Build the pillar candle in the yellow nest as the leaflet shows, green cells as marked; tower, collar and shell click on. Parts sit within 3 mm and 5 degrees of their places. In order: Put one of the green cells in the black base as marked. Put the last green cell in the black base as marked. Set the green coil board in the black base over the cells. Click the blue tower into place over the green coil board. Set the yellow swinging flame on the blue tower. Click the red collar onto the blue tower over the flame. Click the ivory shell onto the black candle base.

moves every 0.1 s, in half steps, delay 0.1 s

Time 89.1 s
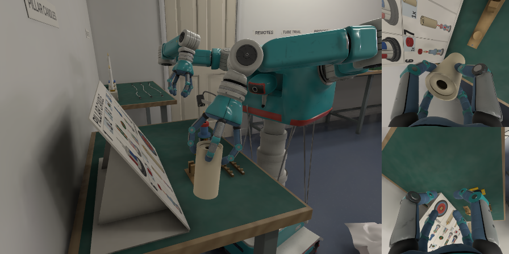C519 R489546480477592469555486418046t500470623i529500623m500530623r470500623e473512562 L510554360463588472507533594050t500531622i531500621m500468621r468500622e601502380

hold
L501490516499502499500
L502480531499506499500
L502468552500510497500
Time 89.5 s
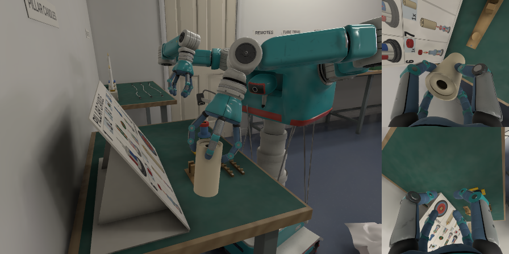C519 R489546480477592469555486418046t500470623i529500623m500530623r470500623e472513562 L510553362463589472508533594050t500531622i531500621m500468621r468500622e601501381

L503458571502514496500
L502452582502516496500
L504450586502516496500
L504448586503518494500
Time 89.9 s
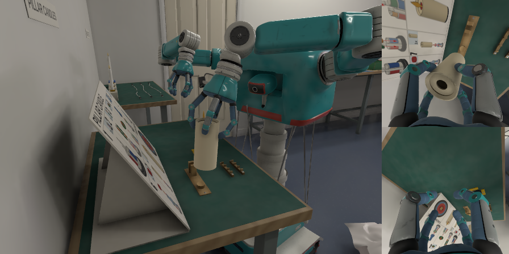C519 R489546480477592469555486418046t500470623i529500623m500530623r470500623e472512562 L510545378463590477519532593050t500531622i531500621m500468621r468500622e601496382

L502448588503518494500
L502450588500516494500
L502452588502516496500
L504456589502518496500
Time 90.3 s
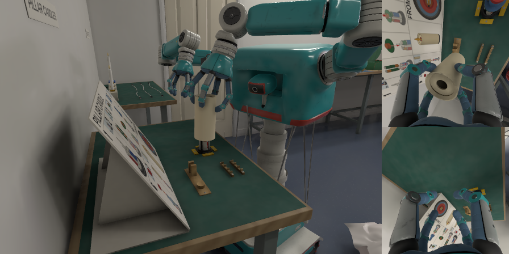C519 R489546480477592469555486418046t500470623i529500623m500530623r470500623e472513562 L510534398464592483532529590050t500531622i531500621m500468621r468500622e598490385

L504460589502518496500e479472525
L502468593502520496500e476472527
L502474593503520497500
L503486592503518497500
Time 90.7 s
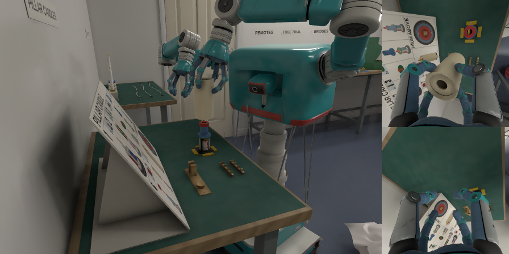C519 R489546480477592469555486418046t500470623i529500623m500530623r470500623e473513562 L510527418464593490546527585050t500531622i531500621m500468621r468500622e593484391

L502500585503516497500
L503516565501512499500
L503528544500510500500
L502538520
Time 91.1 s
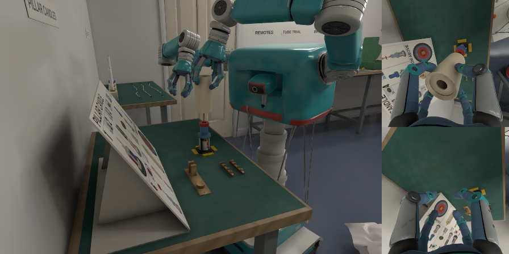C519 R489546480477592469555486418046t500470623i529500623m500530623r470500623e472512562 L510529435465593495555525579050t500531622i531500621m500468621r468500622e587483396

L501544507
L501546501
L501544501
L503544500
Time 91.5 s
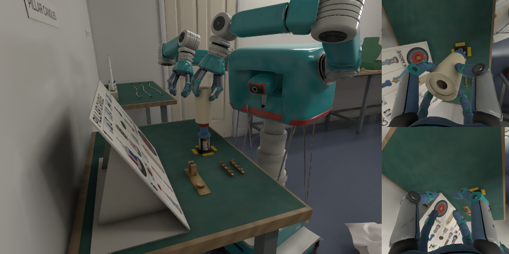C519 R489546480477592469555486418046t500470623i529500623m500530623r470500623e472513562 L510539436465594495556525579050t500531622i531500621m500468621r468500622e585487395

L503540500
L500530500
L501516501i450500459m499551458
L501506501
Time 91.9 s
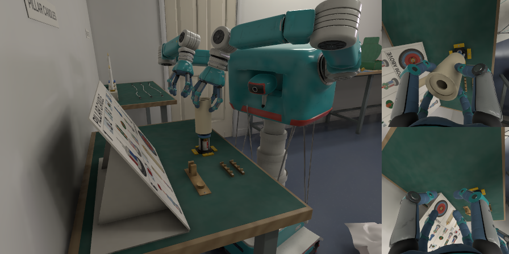C519 R489546480477592469555486418046t500470623i529500623m500530623r470500623e473512562 L510548436465593495556525579050t500531622i531500621m500468621r468500622e584491394

hold
hold
hold
L504498502e503496500
L504500502501498501500e503496500
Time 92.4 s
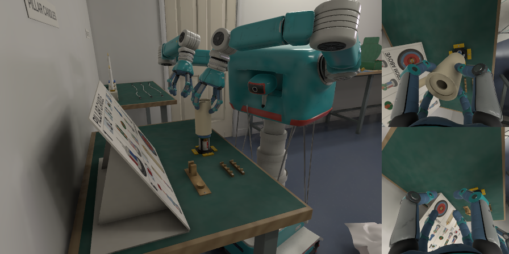C519 R489546480477592469555486418046t500470623i529500623m500530623r470500623e473512562 L510548436465593495556525579050t500531622i531500621m500468621r468500622e584492394

L504508502e501502499
L503518500
L501532501
L501542501
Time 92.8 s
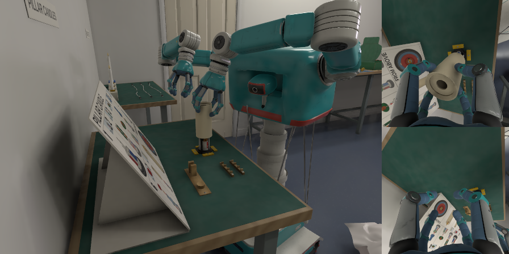C519 R489546480477592469555486418046t500470623i529500623m500530623r470500623e472513561 L510552436464593496556525579050t500531622i531500621m500468621r468500622e584492393

L501542501
L501536501
L501524501
L501516501
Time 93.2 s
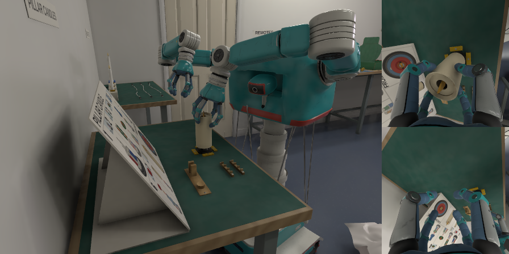C519 R489546480477592469555486418046t500470623i529500623m500530623r470500623e472513562 L510561436464593496556525579050t500531622i531500621m500468621r468500622e582497393

L501510501
L501506501
hold
hold
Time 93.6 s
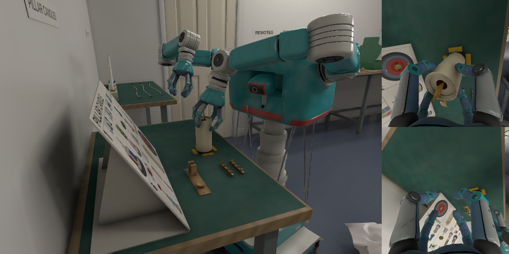C519 R489546480477592469555486418046t500470623i529500623m500530623r470500623e472513562 L510564436464593496556525579050t500531622i531500621m500468621r468500622e582499392

hold
L501500501
L500502500
L500506500
L500512500
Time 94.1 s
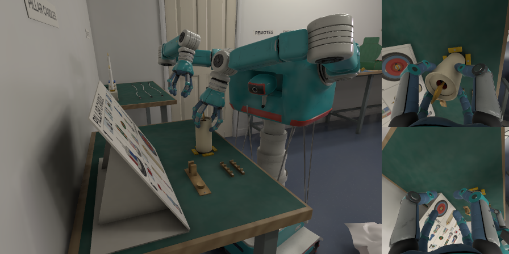C519 R489546480477592469555486418046t500470623i529500623m500530623r470500623e472513562 L510564436464593496556525579050t500531622i531500621m500468621r468500622e581499392

L500518500
L497522500
L497524500t500460473i449500457m500551457r552500456
L497526500
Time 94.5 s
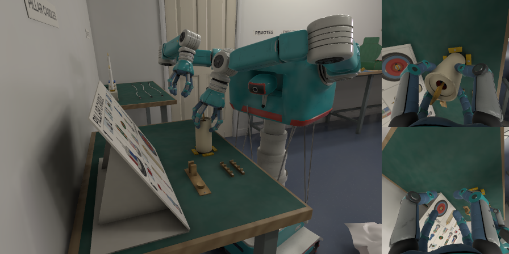C519 R489546480477592469555486418046t500470623i529500623m500530623r470500623e472513562 L510565436464593495556526579049t500531621i531500621m500468621r468500622e581500393

hold
hold
L496520498
L499514499
L499506499
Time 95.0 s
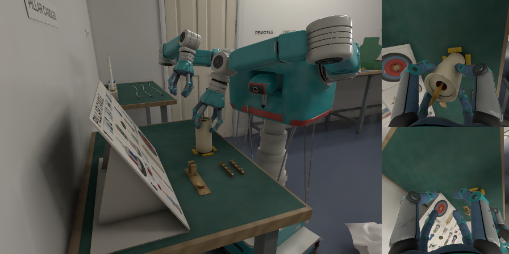C519 R489546481477592469555486418046t500470623i529500623m500530623r470500623e472513562 L510565437465593495556525579049t500531621i531500621m500468621r468500622e581500393

L500498500
L501494499
R501496501 L501490499
hold
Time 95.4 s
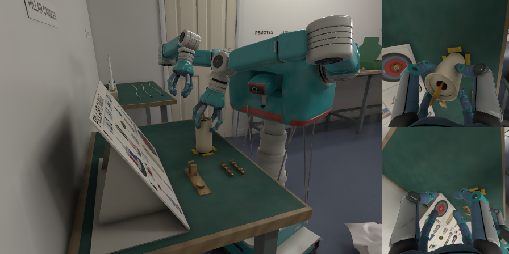C519 R489546480477592469555486418046t500470623i529500623m500530623r470500623e472513561 L510565436465594495556525579049t500531621i531500621m500468621r468500622e581500393

L501492501
hold
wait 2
L500498500
L500502500
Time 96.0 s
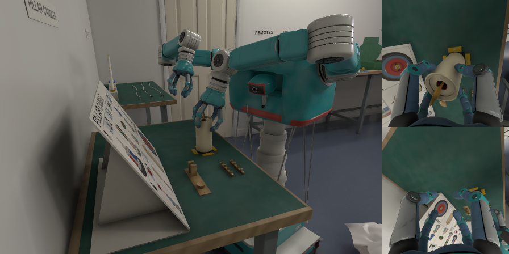C519 R489546480477592469555486418046t500470623i529500623m500530623r470500623e472513562 L510564436465593496556525579049t500531621i531500621m500468621r468500622e582499392

L501504501
hold
hold
Lt500467482i457500471m500544471r545500470
L500496500t500488496i482500494m500518494r519500494
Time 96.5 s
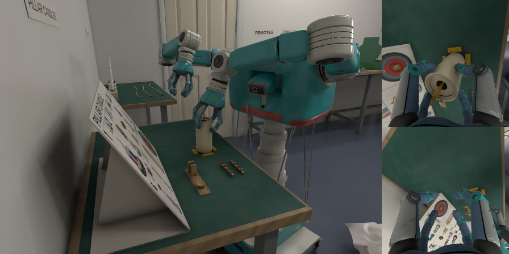C519 R489546480477592469555486418046t500470623i529500623m500530623r470500623e472513562 L510565436465593496556525579050t500531621i531500621m500468622r468500622e581500392

Lt500501500i500500501m500500501r500500501
Lt500502500i502500500m500498500r498500500
L501496501t500503500i502500500m500498500r498500500
L501496501t500503500i503500500m500497500r497500500
L501488501t500513501i514500501m500487501r487500500
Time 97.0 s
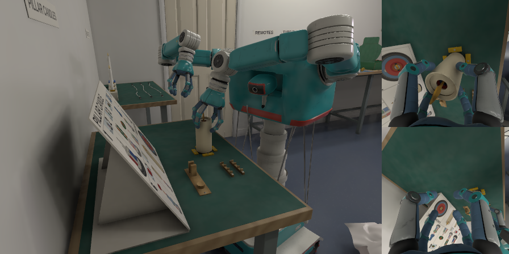C519 R489546480477592469555486418046t500470623i529500623m500530623r470500623e472513562 L510565436464593496556525579056t500535622i534500622m500465622r465500623e582500392

L501478501t500521501i522500501m500479501r478500500
L501462501t500522501i523500500m500478500r478500500
L503450500i516500500m500484500
L503442500e508468506
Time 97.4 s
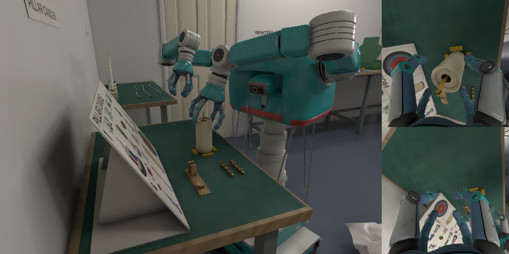C519 R489546480477592469555486418046t500470623i529500623m500530623r470500623e472513562 L510559436464593496556525579096t500556623i554500623m500446623r445500623e582497393

L503440500e511464506
L510438496
L520438487497500500500
L539440472496498501500
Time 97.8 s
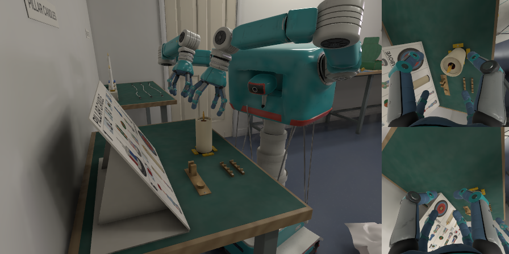C519 R489546480477592469555486418046t500470623i529500623m500530623r470500623e472513562 L511546435464593495555525579106t500560623i559500623m500441623r441500623e585490393

L555442463494498503500
L562446459494498503500
L561452460494498503500
L547462468
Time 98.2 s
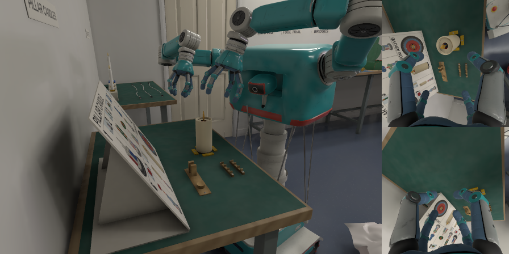C519 R489546480477592469555486418046t500470623i529500623m500530623r470500623e472513562 L523534427463592491554529579106t500560623i559500623m500440623r441500623e598484388

L531474480497500500500
L516486491
hold
hold
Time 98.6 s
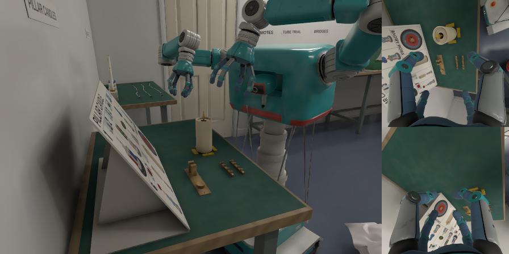C519 R489546480477592469555486418046t500470623i529500623m500530623r470500623e472513562 L529529423462592490553531579106t500560623i559500623m500440623r441500623e606483386

hold
hold
hold
hold
